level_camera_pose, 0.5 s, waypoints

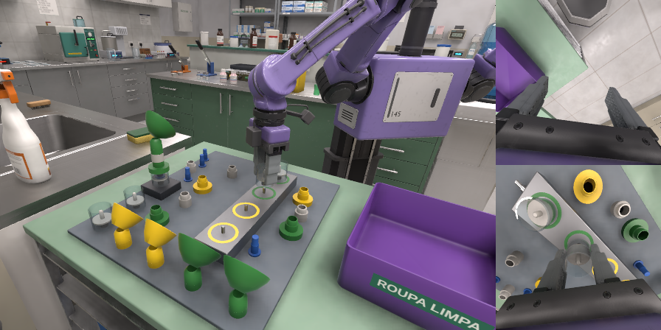R 50 283 534, 0 100 0, 44 0 -90, 41. L 593 89 515, 0 100 0, 98 0 20, 94. Base. Camera 371, 2 44 90, 100 -4 0
R513571384500600500544500410041 L648522379500600500598500520094 B500500500

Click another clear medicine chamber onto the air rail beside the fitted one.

R513575383499600500544500410031
